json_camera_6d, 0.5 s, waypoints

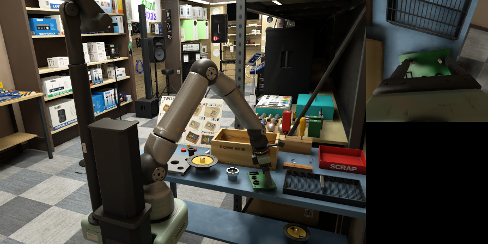R 371 241 1221, 28 92 27, -9 31 -95, 95. Base. Camera 655, -4 -95 -31
{"arm": {"position": [0.371, 0.241, 1.221], "rotation": [0.955, -0.242, -0.171, -0.092, 0.307, -0.947], "gripper": 0.095}, "base": [0.000, 0.000, 0.000]}

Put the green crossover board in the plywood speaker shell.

{"arm": {"position": [0.371, 0.242, 1.222], "rotation": [0.956, -0.237, -0.171, -0.091, 0.313, -0.945], "gripper": 0.058}, "base": [0.000, 0.000, 0.000]}
